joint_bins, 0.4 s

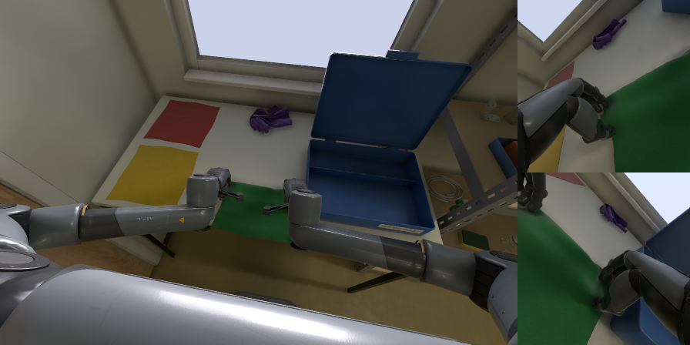R joints 33 40 -81 110 -1 -70 85, 461 -30 821, 2 -3 -100, 99 13 2, 36, tips 17 21 124, 26 73 125, 6 73 125, -15 73 121. L joints 18 60 -68 117 -1 -62 91, 463 191 819, 0 0 -100, -99 -14 0, 36, tips 17 -20 124, 26 -73 125, 6 -73 125, -15 -73 121. Torso joints 735. Base. Head 10 56. Camera 120 12 1478, 55 10 -83, 17 -99 0

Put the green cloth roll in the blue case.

128 127 128 127 127 129 128 95 128 128 128 128 128 128 128 128 128 128 128 128 128 127 128 127 127 129 128 96 128 128 128 128 128 128 128 128 128 128 128 128 128 128 128 128 128 128
